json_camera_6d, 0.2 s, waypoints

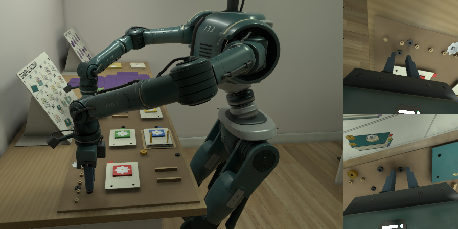R -330 28 1269, -4 93 36, -14 -36 92, 28. L -223 182 856, -4 93 37, -15 -37 92, 28. Base. Camera 527, 3 -93 -36
{"right": {"position": [-0.330, 0.028, 1.269], "rotation": [-0.989, 0.014, -0.146, -0.141, -0.360, 0.922], "gripper": 0.028}, "left": {"position": [-0.223, 0.182, 0.856], "rotation": [-0.987, 0.022, -0.157, -0.155, -0.369, 0.917], "gripper": 0.028}, "base": [0.000, 0.000, 0.000]}

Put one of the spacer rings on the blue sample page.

{"right": {"position": [-0.329, 0.028, 1.269], "rotation": [-0.989, 0.012, -0.145, -0.140, -0.362, 0.922], "gripper": 0.028}, "left": {"position": [-0.226, 0.192, 0.855], "rotation": [-0.987, 0.017, -0.158, -0.153, -0.366, 0.918], "gripper": 0.028}, "base": [0.000, 0.000, 0.000]}
